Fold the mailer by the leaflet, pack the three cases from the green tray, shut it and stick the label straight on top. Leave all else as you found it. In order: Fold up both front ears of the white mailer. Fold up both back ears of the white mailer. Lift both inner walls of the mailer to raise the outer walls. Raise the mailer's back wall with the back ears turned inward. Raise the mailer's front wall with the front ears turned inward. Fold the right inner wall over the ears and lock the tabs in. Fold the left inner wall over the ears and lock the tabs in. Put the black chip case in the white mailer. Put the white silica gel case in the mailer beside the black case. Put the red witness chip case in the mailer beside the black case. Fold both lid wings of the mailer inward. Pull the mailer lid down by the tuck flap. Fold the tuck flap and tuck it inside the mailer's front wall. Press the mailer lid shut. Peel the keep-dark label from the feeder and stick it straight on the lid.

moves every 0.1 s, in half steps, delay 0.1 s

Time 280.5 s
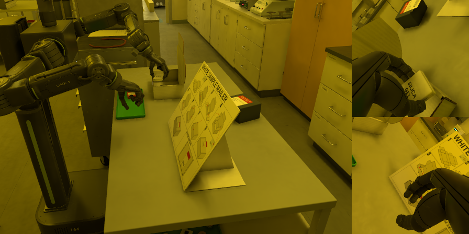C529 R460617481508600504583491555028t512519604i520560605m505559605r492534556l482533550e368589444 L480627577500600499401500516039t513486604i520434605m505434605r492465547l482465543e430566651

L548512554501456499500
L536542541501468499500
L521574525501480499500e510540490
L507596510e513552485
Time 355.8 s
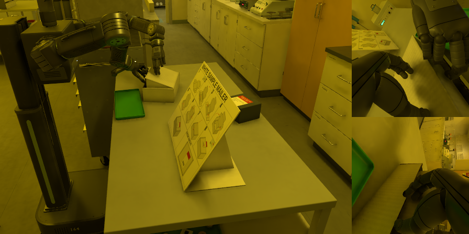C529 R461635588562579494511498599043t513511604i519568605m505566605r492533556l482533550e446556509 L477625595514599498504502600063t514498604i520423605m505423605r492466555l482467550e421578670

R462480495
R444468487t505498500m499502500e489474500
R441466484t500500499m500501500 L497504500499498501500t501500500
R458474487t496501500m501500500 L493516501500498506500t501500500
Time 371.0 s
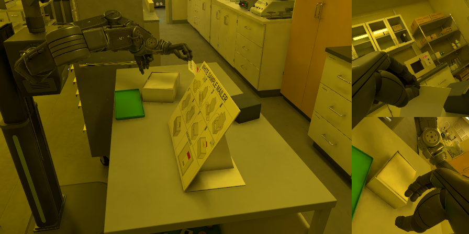C529 R468603536512599507519491598034t513516605i519563605m506563605r492534555l482533550e429552442 L513605575560562449434574512000t513464603i519458605m505458605r492464547l481465543e415575644

R555542572497504514500 L408504554455510504500
R554542575497504514500 L409504555455510504500
R554542575498504516500 L409504555455508504500
R555542572498504516500 L409506553455508504500
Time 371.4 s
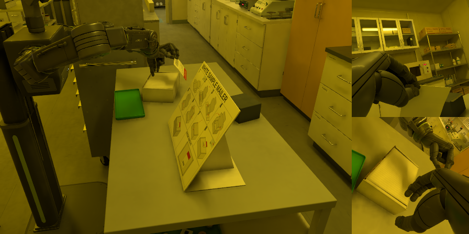C529 R478610548503600504522495597034t513516605i519563605m506563605r492534555l482533550e440553458 L497606584555547431432573496000t513464603i519458605m505458605r492464547l481465543e399590657

R552540567497504514500e541540593 L412506547457510504500
R535526546 L437504529469508502500
R516512523500502503500
hold
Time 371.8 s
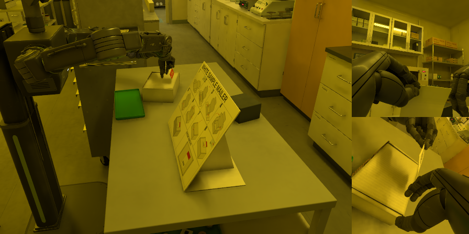C529 R486617560493600502524500597034t513516605i519563605m506563605r492534555l482533550e448560474 L483606593551530420430569481000t513464603i519458605m505458605r492464547l481465543e384597664

Lt504472483i495518490m499514492r500500499
Lt503476487i496516491m499511493
hold
Lm499512493
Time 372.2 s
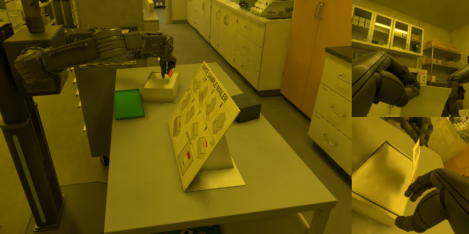C529 R487618561493600503525499597034t513516605i519563605m506563605r492534555l482533550e448560475 L482606593551528419430568480000t513464603i520458605m505457605r492464547l481465543e383597664

hold
R499498496
L497498494
hold
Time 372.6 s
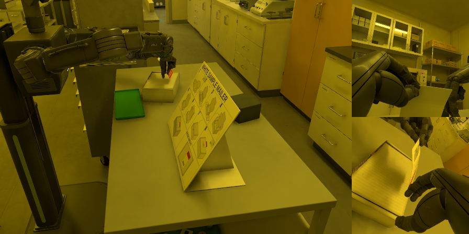C529 R487618561493600503525499597034t513516605i519563605m506563605r492534555l482533550e448560475 L482606593551528418430568480000t513464603i519458605m504457605r492464546l481465543e383597664

hold
hold
L501518504496496501500
L505538509491492503500
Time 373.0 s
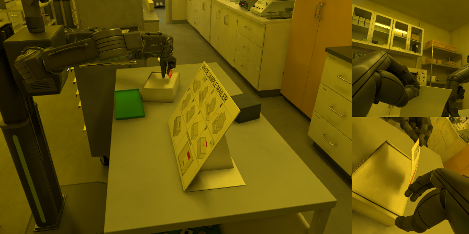C529 R487618561493600503525499597034t513516605i519563605m506563605r492534555l482533550e448560474 L482606593551528418430568480000t513464603i519458605m504457605r492464546l481465543e383597664

L504546507
L498538504494496500500
L484530501
L472526502
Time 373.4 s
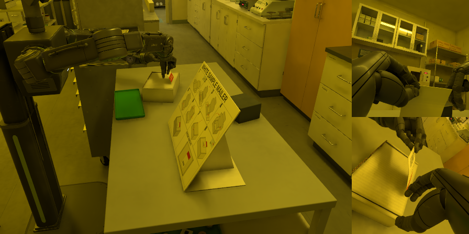C529 R487618561493600503525499597034t513516605i519563605m506563605r492534555l482533550e448560474 L483613594553525419430567475000t513464603i519458605m504457605r492464546l481465543e384600663

L465530503e484498507
R498500504 L462534503
R502510537 L466538502
R508522572 L469544502
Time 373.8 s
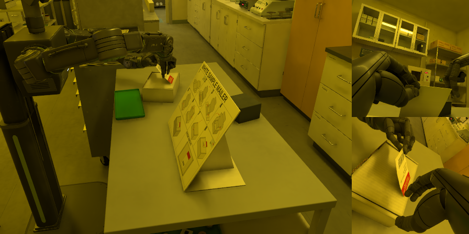C529 R487618561494600503525499597034t513516605i519563605m506563605r492534555l482533550e448560475 L477618595554524419430567474000t513464603i519458605m504457605r492464546l481465543e381601664

R511532599e517528602 L476546504
R511536605 L480546502
R510540595 L489532500
R506540577 L493516496
